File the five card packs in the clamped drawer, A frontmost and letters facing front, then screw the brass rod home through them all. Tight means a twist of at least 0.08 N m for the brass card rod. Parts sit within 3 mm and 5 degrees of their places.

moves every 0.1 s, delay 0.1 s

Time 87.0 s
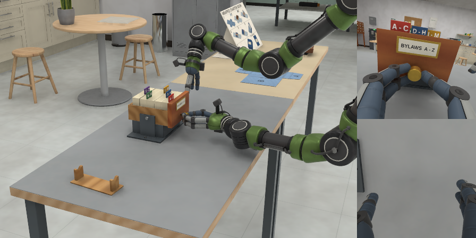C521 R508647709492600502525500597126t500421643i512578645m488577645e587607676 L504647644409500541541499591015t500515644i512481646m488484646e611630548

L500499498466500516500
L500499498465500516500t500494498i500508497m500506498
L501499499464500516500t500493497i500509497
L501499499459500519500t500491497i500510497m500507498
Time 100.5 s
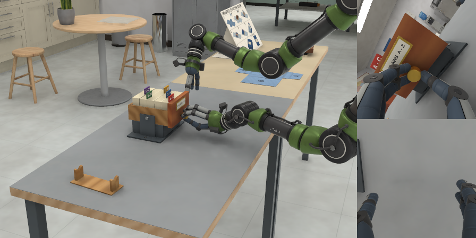C521 R508647709492600502525500597126t500421643i512578645m488577645e587607676 L503648643409499541511596526014t500514645i512482646m488484646e611629552

L501498498430499531500
L502498498429499532500
L502498499438499527500
L502498500458499519500
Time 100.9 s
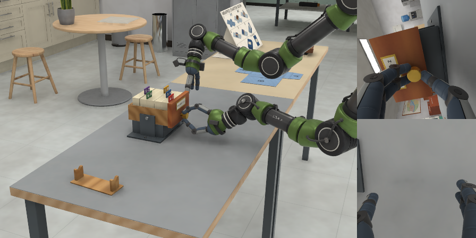C521 R508647709492600502525500597126t500421643i512578645m488577645e587607676 L503647643409499541479587455014t500514645i512482646m488484646e610626559

hold
hold
hold
hold
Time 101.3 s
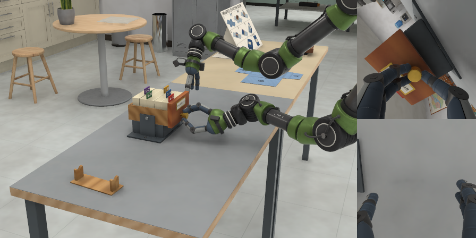C521 R508647709492600502525500597126t500421643i512578645m488577645e587607676 L503647643409499540472575440014t500515645i512482646m488485646e610626561

hold
L502500500499500500500t500495498i500505499m500504499
L502500500502501498500t500499500i500501500m500501500
L502501501519501490500t500501500i500499500m500499500
L502501501540501481500t500502500i500497500m500497500
L502501501558500474500t500503500i500496500m500496500
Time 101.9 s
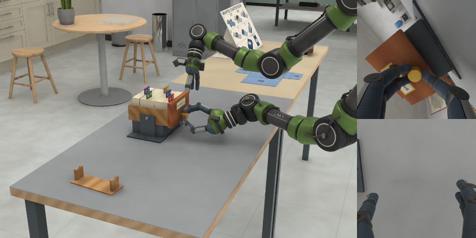C521 R508647709492600502525500597126t500421643i512578645m488577645e587607676 L503647643409500541474577442016t500516645i512482646m488484646e610626560

L502500501566500470500
L502499500569500469500i500500499
L501498500569500469500i500501500
L501498500566501470500m500501499
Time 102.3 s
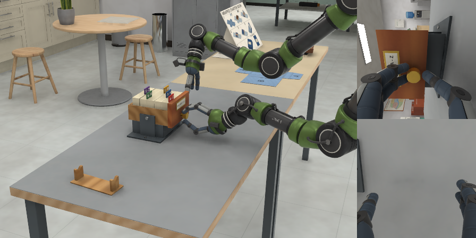C521 R508647710492600502525500597126t500421643i512578645m488577645e587607676 L504648644409500540505599512023t500519645i512479646m488479646e611628553

L501497500562501472500
L501497499556500476500m500502499
L500497498548500479500
L500498498541499482500
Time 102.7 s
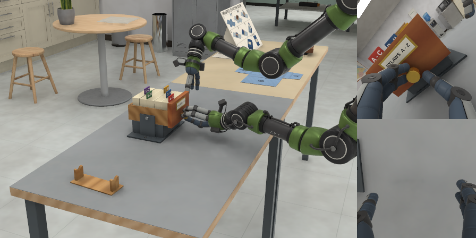C521 R508647709492600502525500597126t500421643i512578645m488577645e587607676 L504647644409500541529571564023t500519645i512479646m488479646e611629549

L500498498537500483500m500503499
L501499498536500484500t500496500i500505500m500498501
L501498498535500484500m500497501
L501499498535500485500t500498499i500502499m500500501
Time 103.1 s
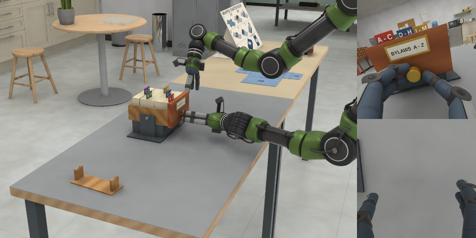C521 R508647709492600502525500597126t500421643i512578645m488577645e587607676 L504647644409500541539532586022t500519645i512480647m488480645e611630548

L501498499535500485500t500496498i500504498m500504499
L500498498531499487500t500492496i500507497m500508498
L500498498521499491500t500492496m500508497
L501499498507499497500t500491497i500509497m500507498
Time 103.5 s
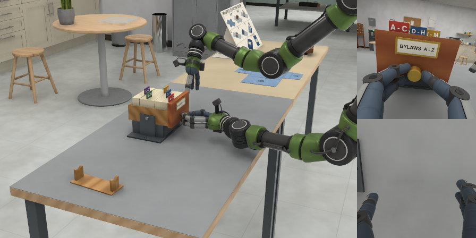C521 R508647709492600502525500597126t500421643i512578645m488577645e587607676 L504647644409500541541492591016t500515644i512481646m488482646e610629548

L501499499491500504500i500508498m500505499
L502500499478501510500m500504499
L501500499471501513500t500493498i500506498m500502500
L501500498467500515500t500495498i500506498
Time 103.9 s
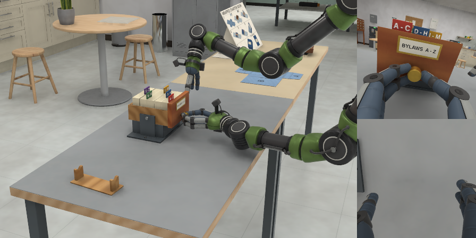C521 R508647710492600502525500597126t500421643i512578645m488577645e587607676 L504647644409500540540494591015t500515644i512482646m488484645e611629548

L501500498466500515500
L501500498465500516500m500502499
L500500498465500516500i500507498m500503499
L501499498462500517500t500494498i500508498m500504499
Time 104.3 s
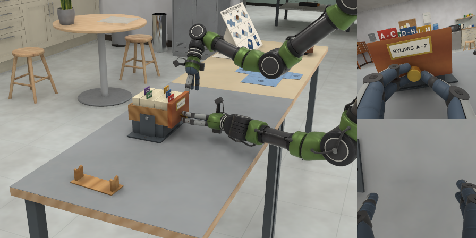C521 R508648709492600502525500597126t500421643i512578645m488577645e587607676 L504647644409500541539532586015t500514644i512481646m488483646e611630548

L501499498457499520500t500493497i500509497m500505498
L500499498450499523500t500494498i500508498m500504499
L500499498443499526500t500493497i500509497m500505498
L500499497437499529500i500510497m500506498
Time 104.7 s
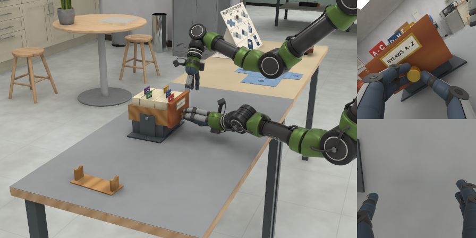C521 R508647709492600502525500597126t500421643i512578645m488577645e587607676 L504648644409500541526578557015t500514644i512481646m488483646e611629550

L500499498433499531500
L500498498430499531500
L501498498429499532500
L501498499430499531500t500494498i500508497m500505498
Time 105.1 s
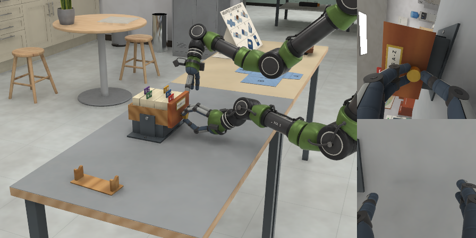C521 R508647709492600502525500597126t500421643i512578645m488577645e587607676 L503648643409499541499600501015t500514644i512482646m488483645e611628554

L502498499446499524500t500497499i500503499m500502499
L502498500t500501500i500499500m500499500
L502499501501500499500t500501500i500498500m500498500
L502500501531500486500t500502500i500497500m500497500
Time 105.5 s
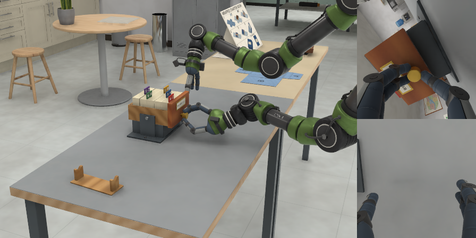C521 R508648709492600502525500597126t500421643i512578645m488577645e587607676 L503647642409499541474578443016t500515644i512481646m488483645e610626560

L502500501553500476500
L501500501564500471500i500499500
L501499500568501469500
L501498500570501469500
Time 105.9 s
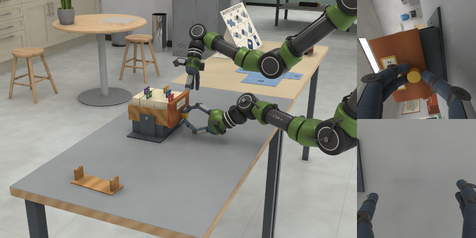C521 R508647709492600502525500597126t500421643i512578645m488577645e587607676 L504648643408500540491598480021t500517644i512479646m488479646e610627557

L502498500567501470500
L501497500563500472500
L501497499557500475500
L500497498549500478500
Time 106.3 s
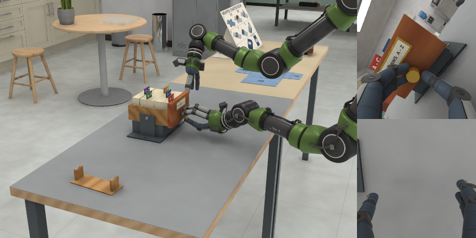C521 R508647709492600502525500597126t500421643i512578645m488577645e587607676 L504648644409500541525579556021t500517644i512479646m488478646e611629550

L500498498542500481500
L500498498538500483500
L501498498536500484500t500499501i500505500m500503501
L501498498535500484500
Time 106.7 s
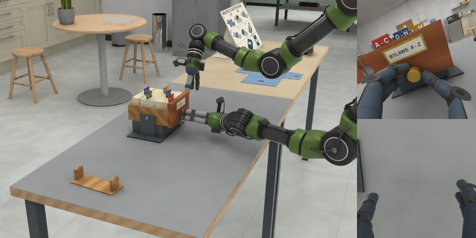C521 R508647709492600502525500597126t500421643i512578645m488577645e587607676 L504647644409500541537543582021t500517644i512479646m488479646e611630548

L501498498535500485500m500503501
L501499498535499485500i500499500m500504501
L500499498532499486500t500498499i500503499m500501499
L500499498523499490500t500494498i500506498m500504498
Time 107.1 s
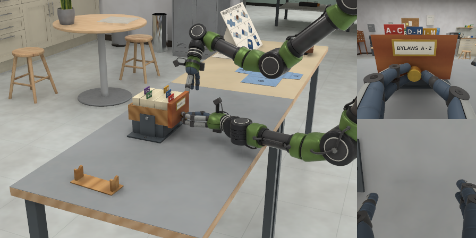C521 R508647709492600502525500597126t500421643i512578645m488577645e587607676 L504647644409500541541499591018t500517645i512481647m488482647e611629548

L500498498514500494500t500491496i500510497m500506497
Lt500494498i500507498m500503499
Lt500496499i500504499m500501500
Lt500495498i500505498
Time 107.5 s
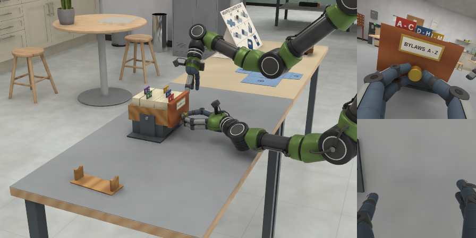C521 R508648710492600502525500597126t500421643i512578645m488577645e587607676 L504647644409500541540482590015t500516645i512482646m488485645e610629549

Lt500493497i500506498m500502499
Lt500492497i500507498m500503499
Lt500491497i500508498m500504499
L501498499497500502500t500489496i500509497m500504499
L501499499488500506500
L501499499478500510500
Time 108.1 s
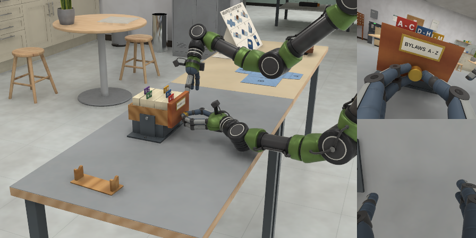C521 R508647710492600502525500597126t500421643i512578645m488577645e587607676 L504647644409500541540483590014t500515645i512482646m488486645e610629549

L501499499471500513500t500491496
L501499499467500515500t500494498i500507498m500501499
L501499499466500516500
L501499499465500516500m500502499
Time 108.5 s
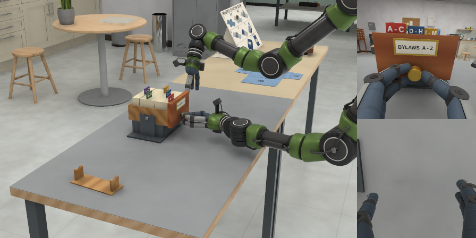C521 R508647709492600502525500597126t500421643i512578645m488577645e587607676 L504647644409500541541510591014t500515644i512482647m488485645e611630548

L501499498465500516500t500493498i500509497m500504499
L501499498463500517500t500492497i500510497m500505499
L501499499458500519500t500491496i500511496m500506498
L501499499452499522500
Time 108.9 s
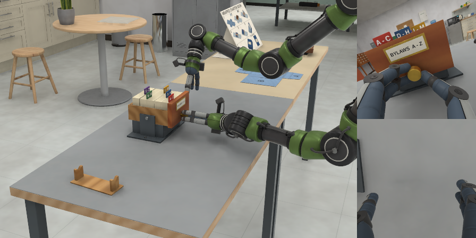C521 R508647709492600502525500597126t500421643i512578645m488577645e587607676 L504648644409500541536549579015t500514645i512481647m488485645e612630548

L501499499444499525500
L501498498438499528500t500492497
L501498498433499530500
L501498498430499531500
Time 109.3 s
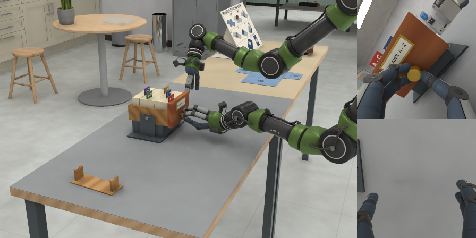C521 R508647709492600502525500597126t500421643i512578645m488577645e587607676 L503648643409500541518590540014t500514644i512481647m488484645e611629551

L501498499429500532500
L501498499429500532500t500493497
L502498500442500526500t500496499i500505499m500503500
L502499501462499517500t500499500i500499500m500499500
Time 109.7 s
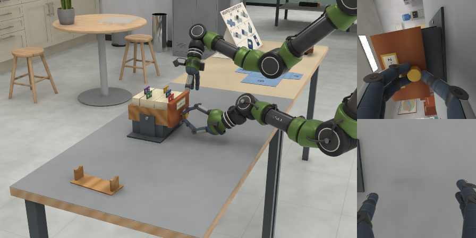C521 R508647709492600502525500597126t500421643i512578645m488577645e587607676 L503647642409499541481589459014t500514644i512481646m488485645e610626559

L502500501493499502500t500501500i500498500m500498500
L502501502525500488500t500502500i500497500m500496500
L502501502550500477500t500503500i500497500
L502501501563501471500t500502499i500499500
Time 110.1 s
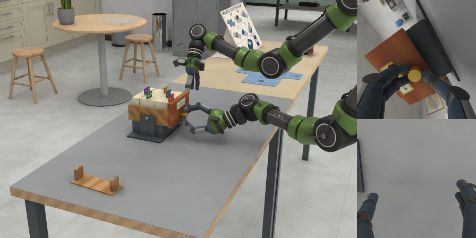C521 R508648710492600502525500597126t500421643i512578645m488577645e587607676 L503647643409500541479586453019t500517645i512479647m488482646e610626559

L502499500568500469500m500499500
L502498500569501469500
L502498500568500470500
L501498500564500472500
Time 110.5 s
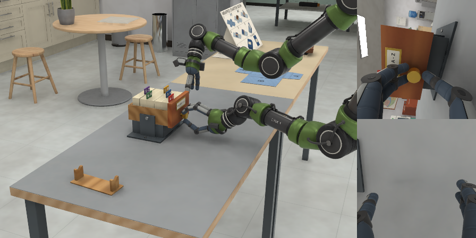C521 R508647710492600502525500597126t500421643i512578645m488577645e587607676 L504648644409500540506599513023t500519644i512478647m488479646e611628554

L501498499558500474500m500501499
L500498499551500478500
L500498498544500481500m500502499
L500498498539500483500
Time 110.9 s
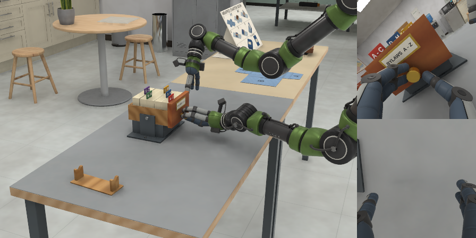C521 R508647709492600502525500597126t500421643i512578645m488577645e587607676 L504647644409500540532560573023t500519644i512478647m488479645e611630549

L501498498536500484500t500498501i500505500m500497501
L501498498535500484500
L501498498535500484500t500498501i500505500
L500498498535500484500t500501500i500502499m500500501
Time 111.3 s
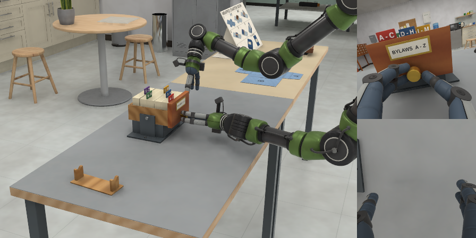C521 R508647709492600502525500597126t500421643i512578645m488577645e587607676 L504647644409500541539526588021t500518645i512480647m488478646e611630548

L500498498533500485500t500498498i500504498m500504499
L500499498525500489500t500493497i500507497m500508498
L501499499514500495500t500491496i500508497m500509497
L501499499497500502500
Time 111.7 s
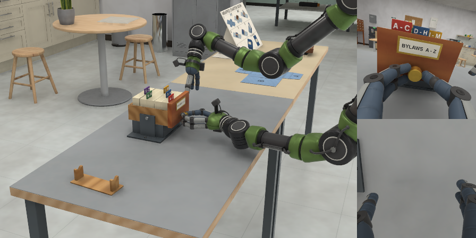C521 R508647709492600502525500597126t500421643i512578645m488577645e587607676 L503647644409501541540488591018t500516644i512482646m488480646e610629549

L502500499483500508500t500491497i500508497m500504499
L502500499473500512500
L502500499468500515500t500495499i500507498m500500501
L501500499466500516500t500494498i500508498m500501500
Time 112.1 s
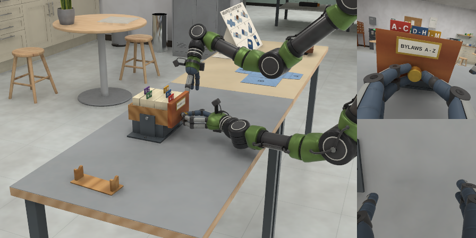C521 R508647709492600502525500597126t500421643i512578645m488577645e587607676 L503647644409500541541499591015t500515644i512482646m488484644e610629548

L501500498466500516500t500493498i500509497m500503499
L501499498465500516500i500510497m500504499
L501499498464500516500t500492497i500512496m500505498
L501499498459500518500
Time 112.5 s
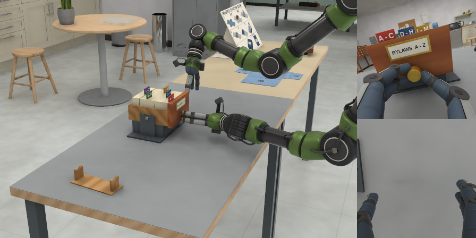C521 R508647709492600502525500597126t500422643i512578645m488577645e587607676 L504647644409500541538538585015t500514644i512482646m488483645e611630548

L501499498454499521500
L500499498448499524500m500505499
L500499498441499527500
L500499498435499529500
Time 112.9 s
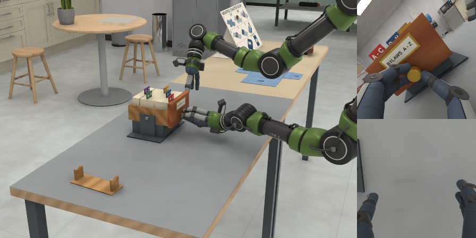C521 R508647709492600502525500597126t500421643i512578645m488577645e587607676 L503648644409499541522583551014t500514644i512482646m488483645e611629551

L500499498431499531500
L501498498430499531500
L501498498429499532500
L501498499437499528500
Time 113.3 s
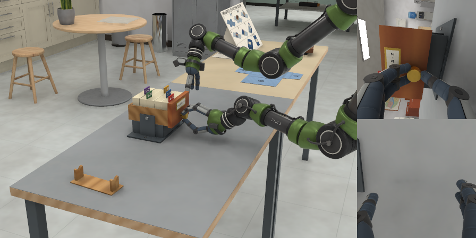C521 R508647709492600502525500597126t500421643i512578645m488577645e587607676 L503648643409499541495599491014t500514644i512482646m488483645e610628555

L502498500456499519500
L502499500476500510500
hold
hold
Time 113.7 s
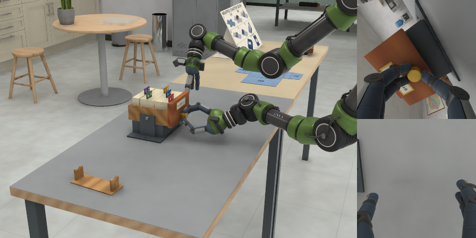C521 R508647709492600502525500597126t500421643i512578645m488577645e587607676 L503647643409499541473577441014t500515644i512483646m488484645e609626560

hold
hold
L502500501499500500500t500495498i500506498m500503499
L502500501502500499500t500499500i500501500m500501500
L502500501520500491500t500501500i500499500m500499500
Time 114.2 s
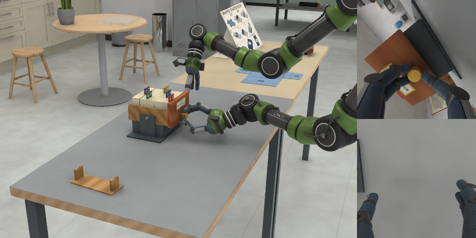C521 R508647709492600502525500597126t500421643i512578645m488577645e587607676 L503647643409499541472574439015t500515644i512483646m488484645e609625561

L502501501541500481500t500502500i500497500m500497500
L501501501558501473500t500502500m500497500
L501500501566501470500
L501499500569501469500
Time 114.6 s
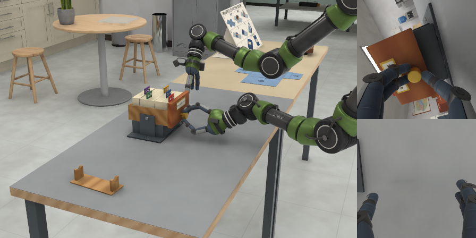C521 R508647710492600502525500597126t500421643i512578645m488577645e587607676 L503648643409500540485593467020t500517644i512480646m488481646e610627558

L501498500569500469500
L502498500566500470500
L502497500562500472500
L501497499555500475500m500502499
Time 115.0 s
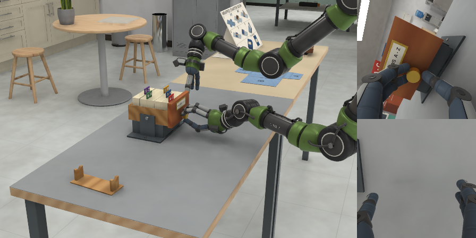C521 R508647709492600502525500597126t500421643i512578645m488577645e587607676 L504648644409500540520587546022t500518644i512479646m488479646e611629550

L500497498548500479500
L500498498541500482500m500503499
L500498498538500484500
L501498498536500484500t500498501i500505500m500497501
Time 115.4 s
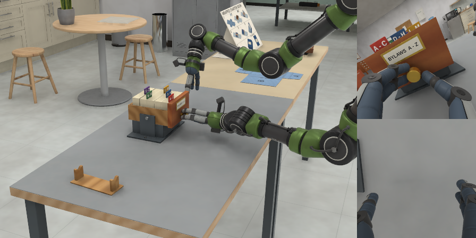C521 R508647709492600502525500597126t500421643i512578645m488577645e587607676 L504647644409500541535551579021t500518644i512479646m488480645e611630548

L501498498535500485500
L501498498535500485500t500500501i500500501
L500499499535500485500t500499499i500501499m500501500
L500499498530499486500t500495498i500505498m500506499
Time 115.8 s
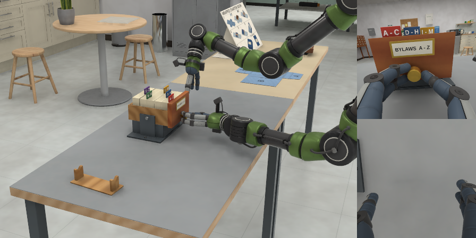C521 R508647709492600502525500597126t500421643i512578645m488577645e587607676 L504647644409500541541507591021t500517645i512481647m488478646e611629548

L500498498521499491500t500491496i500509497m500509498
L500498498507499497500i500508497
L501499499491500505500t500490496i500509497m500506498
L501499499478501510500m500504499
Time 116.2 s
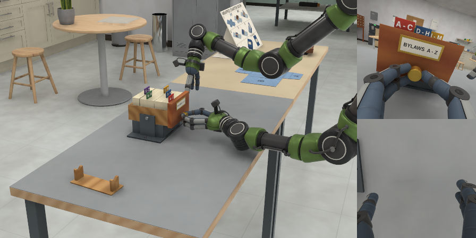C521 R508648710492600502525500597126t500421643i512578645m488577645e587607676 L503647644408500540540484590015t500515644i512482646m488484645e610629549

L501499499471501513500t500494498i500506498m500501500
L501499498467500515500i500507498
L501499498466500516500
L501499498465499516500m500502500
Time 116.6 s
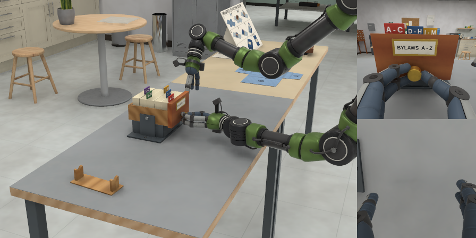C521 R508647709492600502525500597126t500421643i512578645m488577645e587607676 L503647644409500541541512590015t500515644i512481646m488484645e611630548

L501499498465499516500t500494498i500508497m500503499
L501499499463500517500t500493497i500509497m500504499
L501499499458500519500t500492497i500510497m500505498
L501499499452500522500
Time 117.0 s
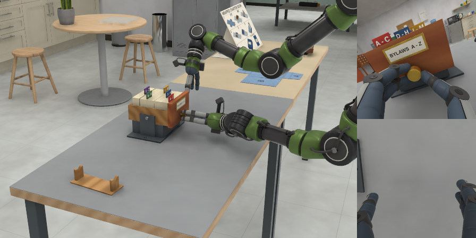C521 R508647709492600502525500597126t500421643i512578645m488577645e587607676 L503648644409500541535551578015t500515644i512481646m488484645e611630548

L501499498444500525500t500492497
L500499498438499528500m500506498
L501498498433499530500
L501498498430499532500
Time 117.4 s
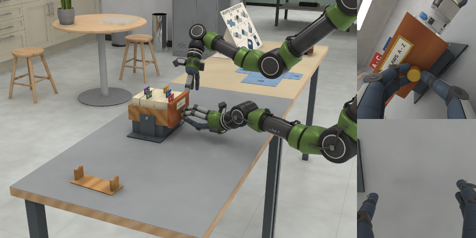C521 R508647709492600502525500597126t500421643i512578645m488577645e587607676 L503648643409500541513595530015t500514644i512481647m488484645e611628553

L501498498429499532500
L501498499430500532500
L502498500444500525500
L502498501465500515500
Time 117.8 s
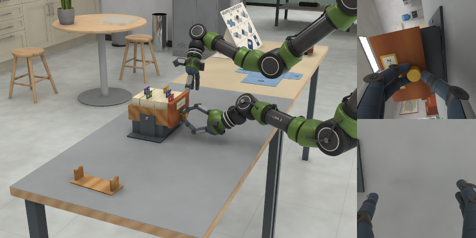C521 R508647709492600502525500597126t500421643i512578645m488577645e587607676 L503648643409499541484592465014t500514644i512481647m488484645e610627558

L502499501483499507500
hold
hold
hold
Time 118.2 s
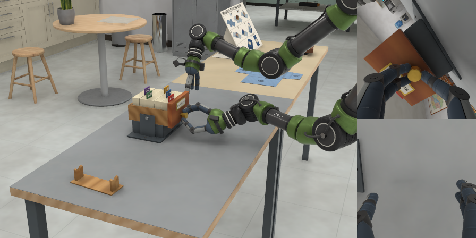C521 R508647709492600502525500597126t500421643i512578645m488577645e587607676 L503647643409499541473575440014t500515644i512482646m488485645e609625561

Lt500492497i500508497m500504499
L502501501502501498500t500496499i500504499m500502500
L502501501520501490500t500501500i500499500m500499500
L502501501540501481500t500502500i500498500m500498500
